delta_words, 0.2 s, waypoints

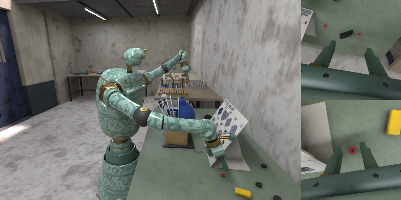R 338 505 690, 45 89 -6, -12 0 -99, 38. L 309 210 1406, 26 97 -4, 12 0 99, 63. Base. Camera 1327, 0 26 97, 100 2 0

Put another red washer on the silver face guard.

R down 13 away 2 tipaway 0 B500500500
